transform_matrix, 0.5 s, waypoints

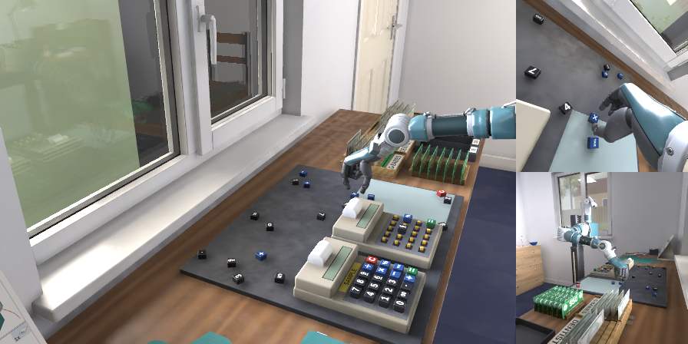R 556 -523 802, 0 0 -100, 98 -18 0, 17, tips 15 24 124, 16 69 126, 6 43 74, -10 41 66, -21 39 59. Base. Camera 224 684 1413, 43 -80 -42, -88 -47 -1
matrix: 0.177 0.984 0.004 0.556 0.984 -0.177 0.000 -0.523 0.000 0.004 -1.000 0.802; gripper: 0.017; thumb: 0.015 0.024 0.124; index: 0.016 0.069 0.126; middle: 0.006 0.043 0.074; ring: -0.010 0.041 0.066; little: -0.021 0.039 0.059
base: 0.000 0.000 0.000

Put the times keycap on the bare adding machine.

matrix: 0.160 0.987 -0.005 0.556 0.987 -0.160 -0.002 -0.522 -0.003 -0.005 -1.000 0.784; index: 0.015 0.069 0.126
